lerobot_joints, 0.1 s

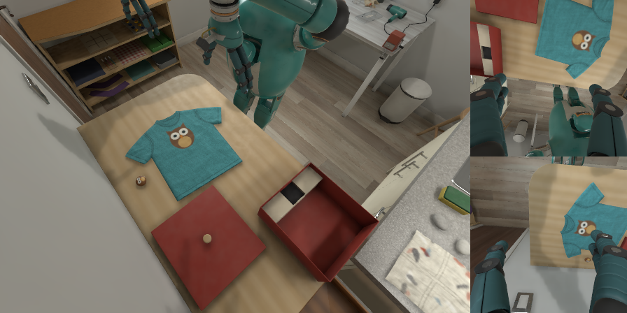R joints 122 56 -76 71 -65 113 136, 471 -186 367, 0 -1 -100, -1 100 -1, 126, tips 0 -75 146, 12 74 147, -12 74 147. L joints 128 58 -85 63 -62 115 -54, 478 231 402, 0 -1 -100, 0 -100 1, 126, tips 0 75 145, 12 -74 147, -12 -74 147. Torso joints 487. Base. Camera 821 573 799, -37 -32 -87, -68 74 1
{"right_j1.pos": 122.3, "right_j2.pos": 56.5, "right_j3.pos": -76.3, "right_j4.pos": 71.4, "right_j5.pos": -64.7, "right_j6.pos": 112.7, "right_j7.pos": 136.4, "right_grip.pos": 100, "right_thumb_x.pos": 0.0, "right_thumb_y.pos": -74.8, "right_thumb_z.pos": 145.6, "right_index_x.pos": 11.5, "right_index_y.pos": 73.5, "right_index_z.pos": 146.8, "right_middle_x.pos": -11.5, "right_middle_y.pos": 73.5, "right_middle_z.pos": 146.8, "left_j1.pos": 128.4, "left_j2.pos": 58.5, "left_j3.pos": -84.6, "left_j4.pos": 62.5, "left_j5.pos": -62.2, "left_j6.pos": 114.9, "left_j7.pos": -53.5, "left_grip.pos": 100, "left_thumb_x.pos": 0.0, "left_thumb_y.pos": 75.0, "left_thumb_z.pos": 145.5, "left_index_x.pos": 11.5, "left_index_y.pos": -73.9, "left_index_z.pos": 146.6, "left_middle_x.pos": -11.5, "left_middle_y.pos": -73.9, "left_middle_z.pos": 146.6, "t1.pos": 486.6, "forward.pos": 0.0, "left.pos": 0.0, "turn_left.pos": 0.0}

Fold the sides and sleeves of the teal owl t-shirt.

{"right_j1.pos": 122.9, "right_j2.pos": 57.1, "right_j3.pos": -78.7, "right_j4.pos": 74.1, "right_j5.pos": -63.3, "right_j6.pos": 110.0, "right_j7.pos": 134.3, "right_grip.pos": 86, "right_thumb_x.pos": 0.0, "right_thumb_y.pos": -62.8, "right_thumb_z.pos": 145.7, "right_index_x.pos": 11.5, "right_index_y.pos": 61.5, "right_index_z.pos": 146.8, "right_middle_x.pos": -11.5, "right_middle_y.pos": 61.5, "right_middle_z.pos": 146.8, "left_j1.pos": 130.2, "left_j2.pos": 60.0, "left_j3.pos": -90.4, "left_j4.pos": 65.5, "left_j5.pos": -59.3, "left_j6.pos": 111.0, "left_j7.pos": -50.6, "left_grip.pos": 86, "left_thumb_x.pos": 0.0, "left_thumb_y.pos": 62.5, "left_thumb_z.pos": 145.5, "left_index_x.pos": 11.5, "left_index_y.pos": -61.4, "left_index_z.pos": 146.7, "left_middle_x.pos": -11.5, "left_middle_y.pos": -61.4, "left_middle_z.pos": 146.7, "t1.pos": 485.8, "forward.pos": 0.0, "left.pos": 0.0, "turn_left.pos": 0.0}
